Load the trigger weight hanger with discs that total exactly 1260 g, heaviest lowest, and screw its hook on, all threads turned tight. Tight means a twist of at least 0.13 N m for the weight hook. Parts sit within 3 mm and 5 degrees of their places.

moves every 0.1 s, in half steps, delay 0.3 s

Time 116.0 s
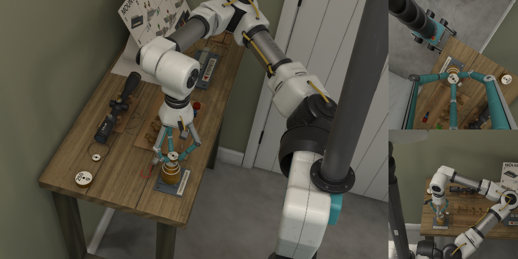C548 R504740442500600499404500528025t500481698i517510699m484510698e545678521

hold
hold
R501504496
R501510496
R502516499
R502516499
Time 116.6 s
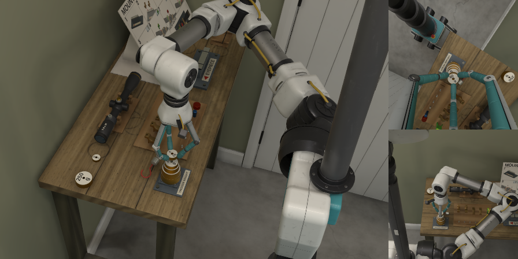C548 R504743445500600500404500527025t500481698i517510699m484510698e546679522

R502512499
hold
hold
Ri481487492
hold
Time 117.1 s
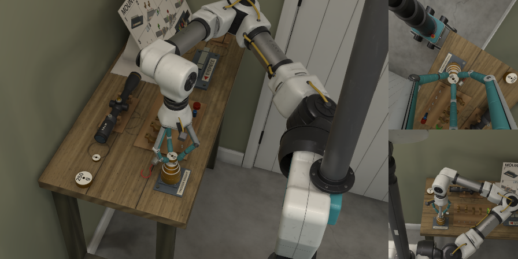C548 R504745445500600500404500527025t500481698i517510699m484510698e546681522

hold
R501506496
R501514496
R501518496
R500516498t500511497i486490494m513492495
Rt500504499i495497498m504497498
R500504498t500499500i501500500m499500500
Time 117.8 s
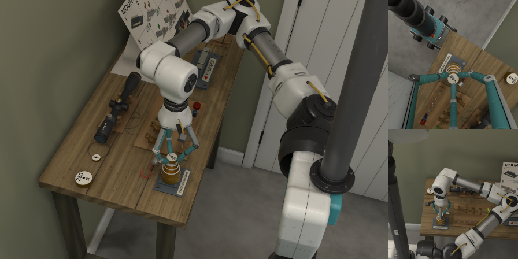C548 R504747445500600500404500527025t500481698i517510699m484510698e546682522

Rt500499500i501501500m499501500
Rt500498500i501501500m499501500
Rt500498500i502501500m498501500
Rt500497500i503501500m497502500
Ri503501500
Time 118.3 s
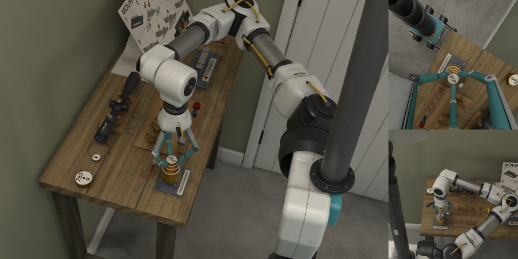C548 R504749445500600500404500527031t500478699i519511699m482511698e546682522

Rt500497500i503501500m497501500
Rt500498501m498501501
Rt500498501i501501501m498500501
hold
Rm499500500
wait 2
R502478499
R500458498500502500500t500502500i498499500m502499500
R495452505499512496500t500505499i494496498m505497499
R487462511498524491500t500502500i499499500m501499501
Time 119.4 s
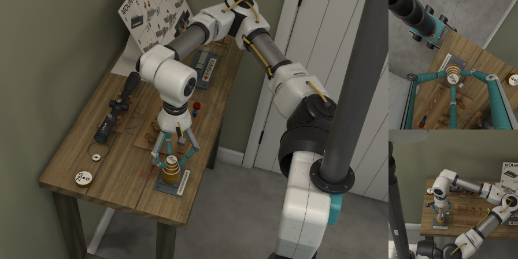C548 R504749445500600500404500527040t500474700i523513700m477513699e546682522

R479482519499534487500m500500501e506492501
R475498525499540485500m499501501e502502500
R473508526499542485500t500499500e503506503
R473514526498544483500
R473514526498544483500
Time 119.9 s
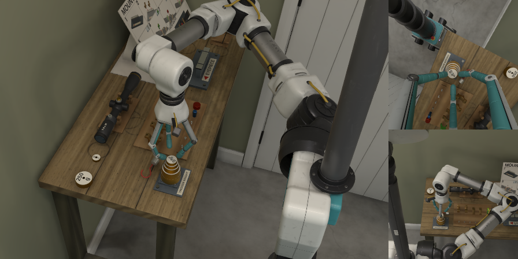C548 R502743447505600499408505539035t500476700i521512700m479512700e546680522

R472514528498546483500
R475514527498546485500
R475516527498546485500
R474522529498544485500
R475534527499542485500
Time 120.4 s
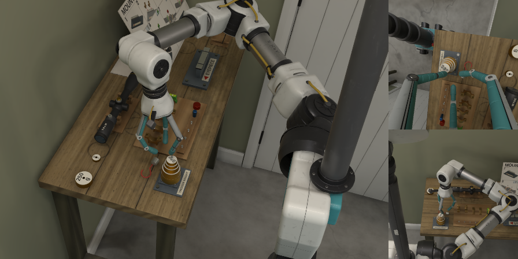C548 R497745452515599494425515565036t500476699i521512700m479512700e545683522

R478552521499536487500
R484568515500526490500e501528504
R492570508500516494500
R497558505
R500534500
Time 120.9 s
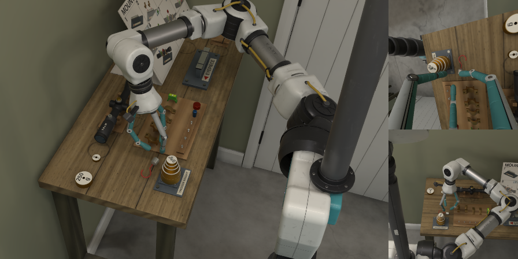C548 R493751457522597488447523582036t500476699i521512700m479512700e545686522

R502516499
hold
hold
hold
hold
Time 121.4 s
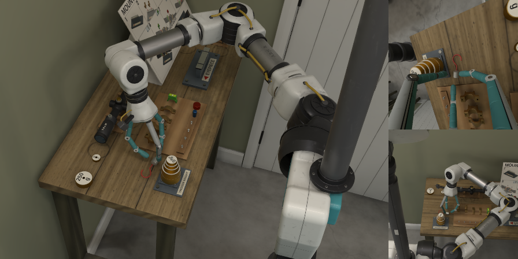C548 R492761458524596486453524585036t500476699i521512700m479512700e545690523

R500516498
R500532498
R500544498502502500500
R500542498
R500528498
hold
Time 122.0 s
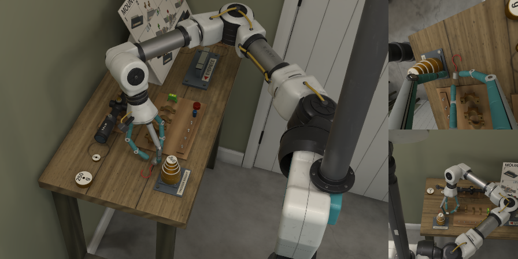C548 R492764458524596486453524585036t500476699i521512700m479512700e545692523

hold
Rt500503500i498499500m503498499
Rt500508500i493497500m508495499
Rt500501500i499500500m502499499
Rt500505498i493497498m507496498
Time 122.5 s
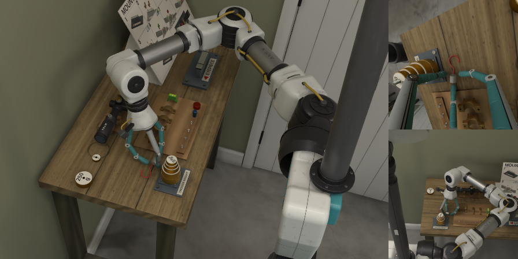C548 R491769459523596486454523586035t500476699i520511699m479512700e544693523

Rt500510497i487493496m513492496
Rt500517495i481489493m520489493
Rm516491494
R501498496t500508498i490492496m508496497
Rt500507498
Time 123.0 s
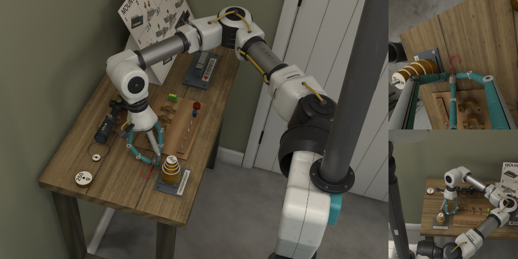C548 R492769459524596486454524586017t500484698i513508698m489506698e545693523

hold
Ri490491496
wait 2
R502490499500504500500
R502484499500512500500
R502484500500522500500m509497497
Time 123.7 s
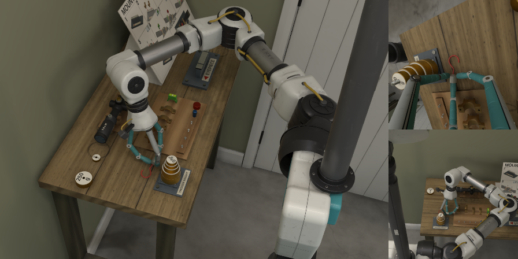C548 R492769458524596486454524586017t500484698i513508698m489506698e544693523

R502488500500530500500
R502494500500532500500
R502498499500532500500
R502504499500524500500
R502512499500516500500t500506498i491493497m505497498e513502505
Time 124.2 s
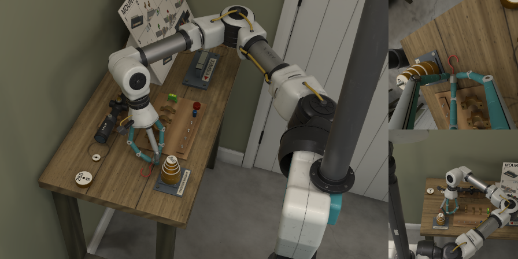C548 R492767459522596483466524591017t500484698i514508698m490507698e547693524

Rt500502499i497498499m502499499
Rt500499500i501500500m499500500
Rt500499500i501501500m499501500
Rt500498500i501501500m498501500
Rt500498500i502501500m498501500
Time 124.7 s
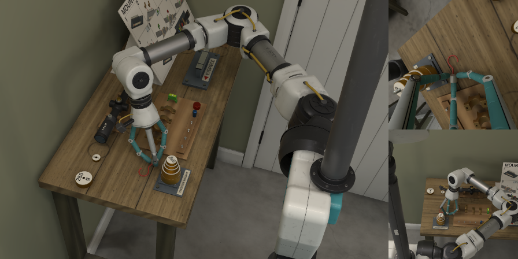C548 R492769459520596481477524594019t500483698i515508699m489508698e549693525

Rt500496500i504502500m497502500
hold
Rt500499500i504502500m498501500
Ri503502500
Ri503502500
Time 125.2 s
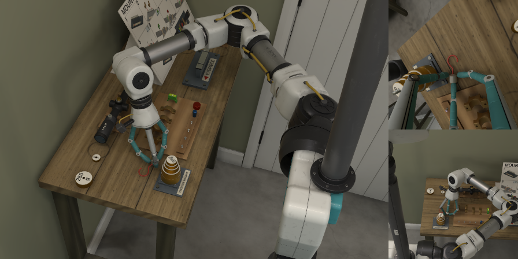C548 R492769459520596481477524594027t500478698i518510698m485510698e549693525

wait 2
R500498494512498495500t500498501i501501501m497500501
R498498491523496489500t500503500i496498500m503497500
R496500484540492479500t500507498i490495498m508494498
R492500482552488472500t500498501i501501502m496502501
R491500477562486468500i504503502m493504502e359464397
R491500477568484465500t500494502i506504502m491505502e354446373
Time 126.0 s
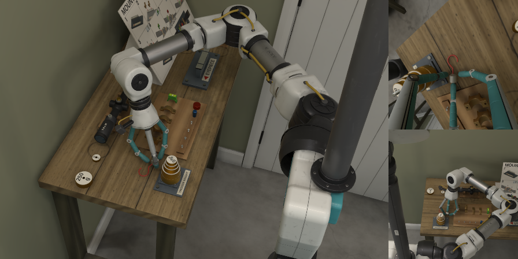C548 R492769459523597487476518595026t500480699i518510698m485509698e542692521

R493504478571484464500i507504503m497502501e358432349
R495504480571484464500t500500499i508504503e368436333
R496506484568486465500t500501500i509504503e387460334
R497506489561486470500i509504503e409492352
R498506491549490475500i509504503e434510383
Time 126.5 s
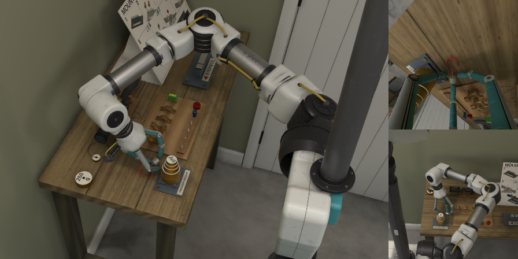C548 R491769457543585529467485593031t500476700i516510698m479512700e514681496

R500506494535492482500t500502500i502500501m503498499
R501508496t500505500i496497500m508495500
R502508499510498494500t500505500m505497500
R502506500t500505500i495496499m504498500
Rt500505500i495497500m504498500
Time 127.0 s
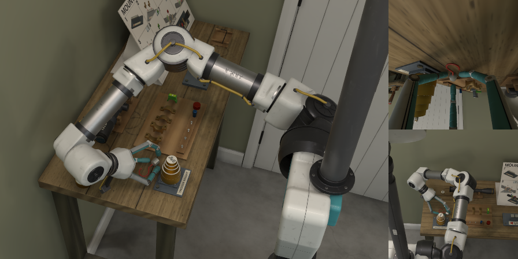C548 R491768457554560560455460580032t500479700i520512700m481511699e501681474

Rt500501500i497498499m503498499
Rt500505498i492494497m508496497
Rt500508496i487490494m512494495
Rt500510496i486490494m512494495
Rm511495496
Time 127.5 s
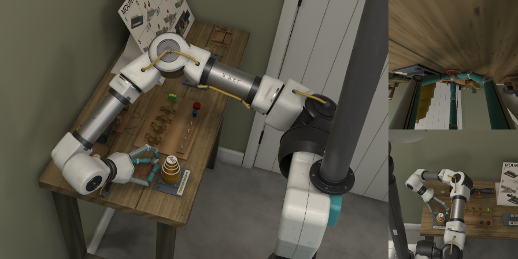C548 R491769457554557561454459579019t500485699i515510700m487507700e500682472

Ri487490495
R501496496i487489495
R501478496
R503452497500498502500e509454498
R505418495495498505500t500505499i492491496m504499499e519422505
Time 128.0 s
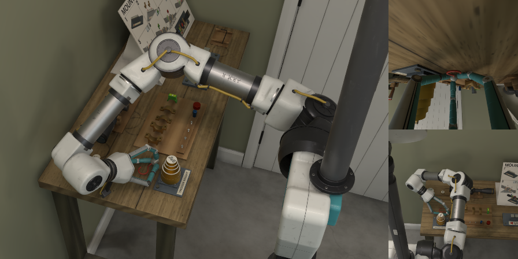C548 R491769458554557561454459579016t500486698i513510699m489506698e500682472

R510390494488496507500e536400521
R515374491474494514500i491491496e559392552
R521372491460490521500t500507498i489491496m506499499
R528392488448486528500t500509497i488491495m507498498
R532416489442484533500t500510497i486490494m508497497
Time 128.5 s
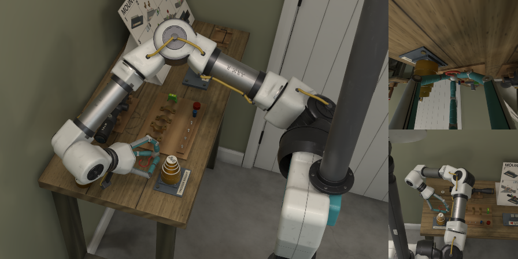C548 R492755457551563559454462580016t500485699i515508699m490506698e505668475

R533442490438484534500
R532458489436484534500i486489494
R531468491436484534500i487489494e632518632
R531472491436484536500
R531474491436484536500
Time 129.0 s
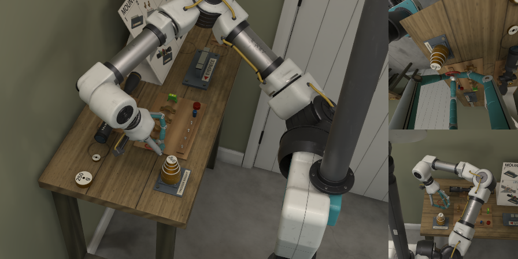C548 R496741453529590533451484586016t500486698i515508699m490506698e527656499

R531474491436484536500
R531476491436484536500
R531478491436484534500
R529482491438484534500t501509497m506497498
R527486492443486531500
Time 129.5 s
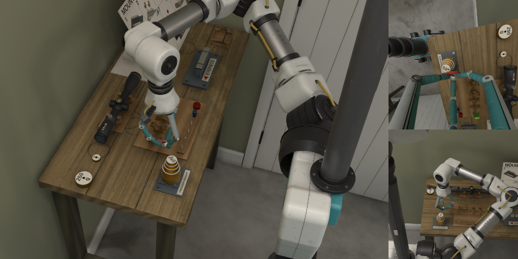C548 R500737449504600492442509581016t500486698i515508699m491506698e555666522

R522502493452488527500
R518518494464490520500t501508497i489490495m504499499
R512532495476494513500t501506498i491491496m501500500
R505536495t501506498
R503528495i489490495
